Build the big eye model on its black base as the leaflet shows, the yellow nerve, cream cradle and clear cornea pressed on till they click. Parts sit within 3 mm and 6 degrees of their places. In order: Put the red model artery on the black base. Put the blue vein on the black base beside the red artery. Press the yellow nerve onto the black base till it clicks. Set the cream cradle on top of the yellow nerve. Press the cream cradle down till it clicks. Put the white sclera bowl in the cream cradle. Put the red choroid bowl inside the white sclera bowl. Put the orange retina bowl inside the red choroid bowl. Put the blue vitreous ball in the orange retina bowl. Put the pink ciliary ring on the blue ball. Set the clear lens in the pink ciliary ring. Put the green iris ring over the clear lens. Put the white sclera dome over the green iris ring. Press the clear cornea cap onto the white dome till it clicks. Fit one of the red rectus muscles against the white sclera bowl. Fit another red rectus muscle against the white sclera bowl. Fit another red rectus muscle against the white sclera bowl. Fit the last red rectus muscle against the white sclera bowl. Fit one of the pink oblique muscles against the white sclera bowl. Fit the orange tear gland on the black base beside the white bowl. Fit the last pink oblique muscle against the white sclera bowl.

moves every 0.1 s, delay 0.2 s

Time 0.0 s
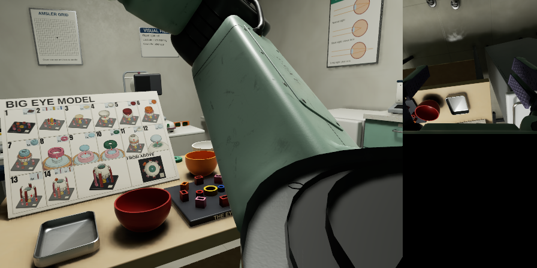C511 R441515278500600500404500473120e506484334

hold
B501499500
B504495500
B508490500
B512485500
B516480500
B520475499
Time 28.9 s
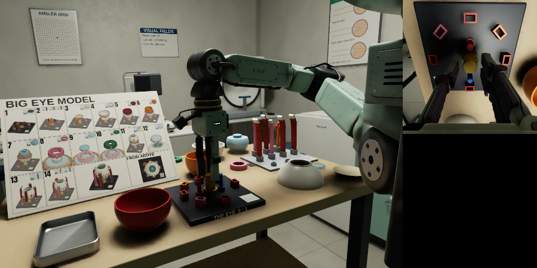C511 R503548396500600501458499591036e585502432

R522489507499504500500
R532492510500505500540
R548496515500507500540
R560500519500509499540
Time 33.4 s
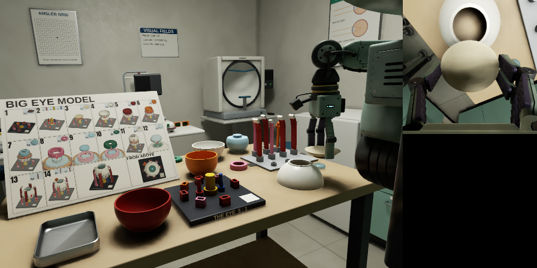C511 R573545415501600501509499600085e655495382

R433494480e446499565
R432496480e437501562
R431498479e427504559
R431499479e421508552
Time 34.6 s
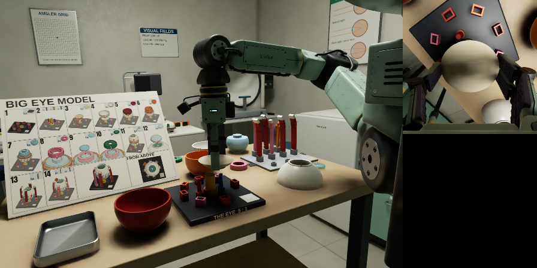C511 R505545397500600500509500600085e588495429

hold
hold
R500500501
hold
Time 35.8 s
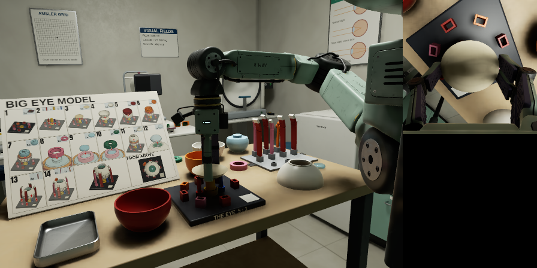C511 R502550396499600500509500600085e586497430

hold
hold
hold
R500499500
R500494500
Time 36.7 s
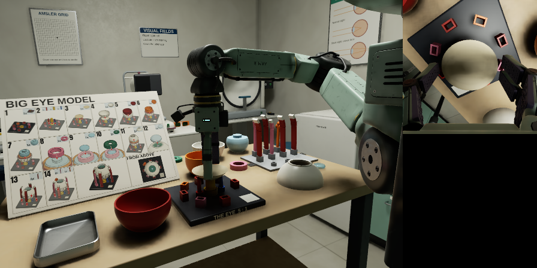C511 R502547396499600500509500600095e586495429

hold
R500500500
R500500500500500500460
R500500500500500500460
R500500500500500500460
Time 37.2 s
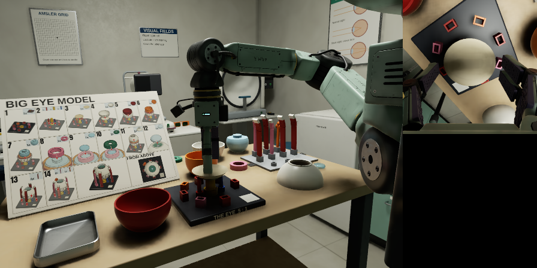C511 R503546396499600500509500600096e586495429

R500500500500500500460
R500500500500500500460
R500500500500500500460
R500500500500500500467
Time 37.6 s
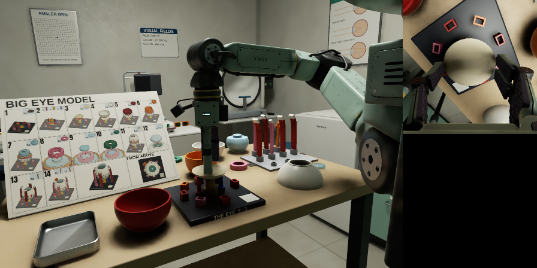C511 R503546396499600500509500600073e586495429

hold
hold
hold
hold
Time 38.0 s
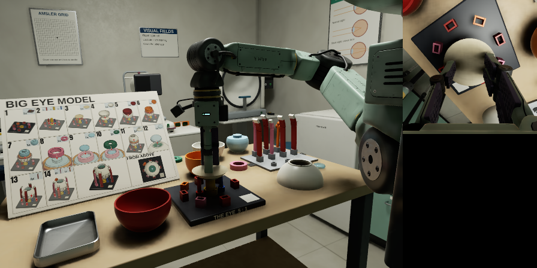C511 R503546396499600500509500600037e586495429

hold
R500502500
R500506500
R500509500
R500509500
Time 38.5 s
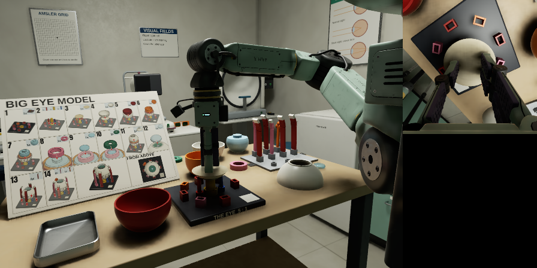C511 R502547396499600500509500600035e586495429

R500509500
R500511500
R500512500
hold
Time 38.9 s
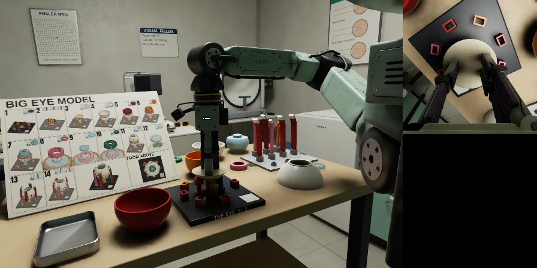C511 R502548396499600501509499600036e586495429

R500508501
R500502501
R500499501
hold
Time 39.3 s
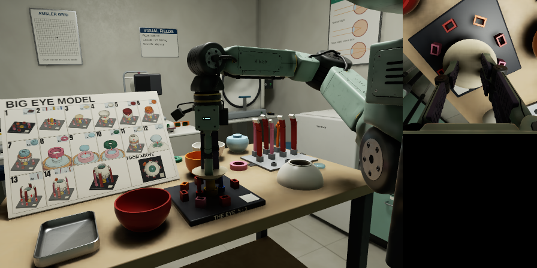C511 R502548396499600501509499600035e586495429

hold
hold
R500492502
R500484504
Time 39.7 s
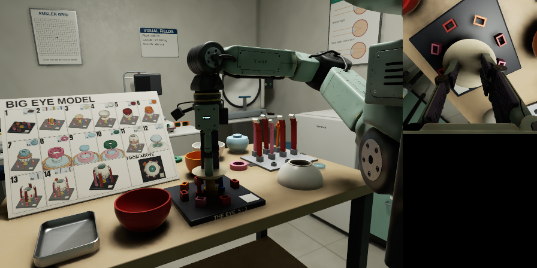C511 R503547397499600500509500600035e586495429

R500481508
R499486513501500500500
R499490523
R499492534501500500490
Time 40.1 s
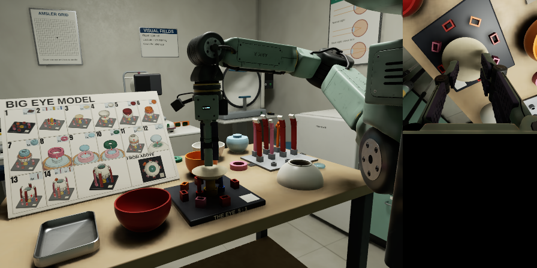C511 R503541400499600501509499600036e587494428

R498496549502500500500
R498499561
R497503567503500499500
R498505568
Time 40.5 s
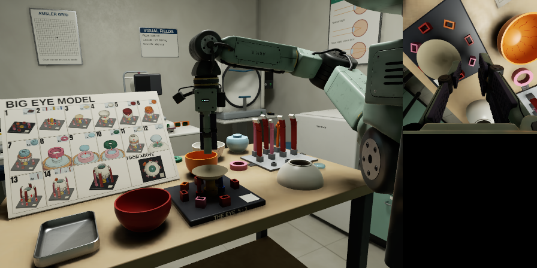C511 R502539418499600502509498600026e590496429

R497507568503500500500
R498509566503499500500
R498510562503499500500
R497510554503500500500
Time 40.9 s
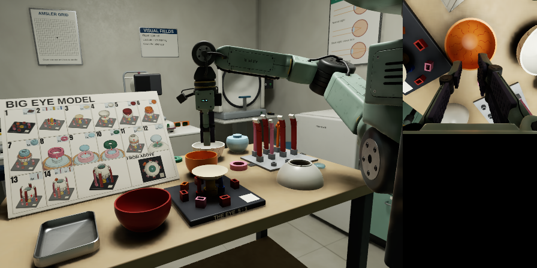C511 R503542446500600505509495599026e590500431

R497509540
R498507529503500500500
R499506520
R499505516
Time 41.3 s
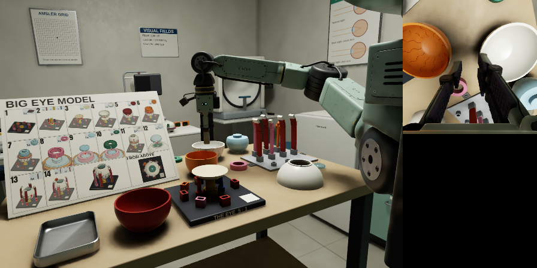C511 R503546464501600507509493599026e586503432

R499504510
hold
hold
hold
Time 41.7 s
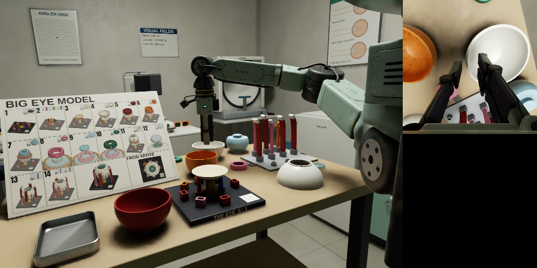C511 R502547468501600508509492599026e585504433

R500509499
R499519498
R500521498
R500516499500500501474
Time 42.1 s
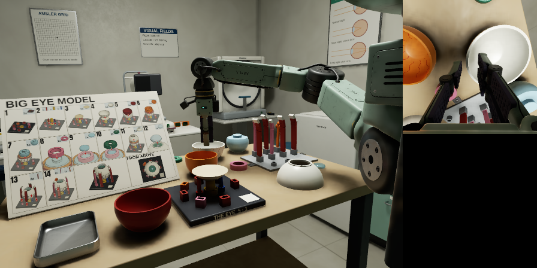C511 R502552467501600508509492599026e586506433

R500509500
hold
hold
hold
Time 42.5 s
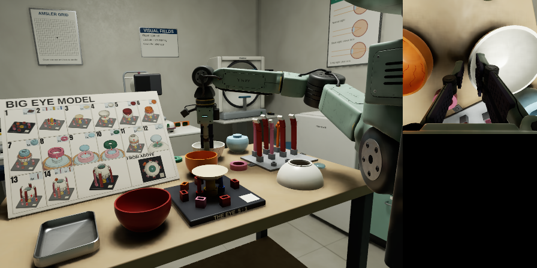C511 R502555467500600508509492599010e587508434

hold
hold
hold
R500499500
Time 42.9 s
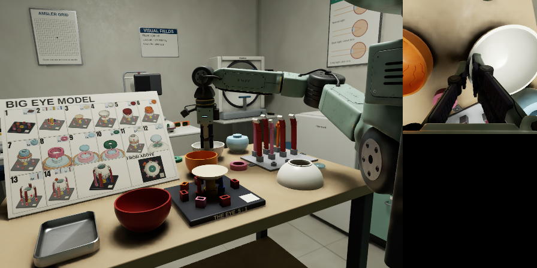C511 R502555467500600508509492599007e587508434

R500493499e499500500
R500486497
R500480492
R500475486501500500500
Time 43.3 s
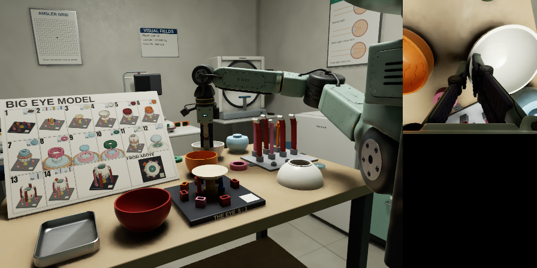C511 R502552467500600508509492599006e587507434

R501470474
R501465462500501500500
R500464449
R501469442
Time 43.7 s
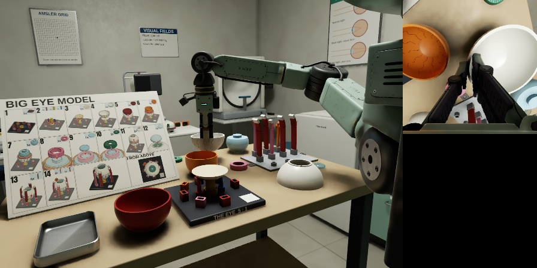C511 R502540457500600509509491599006e588501431

R501477437
R502484433
R502489432
R502493432
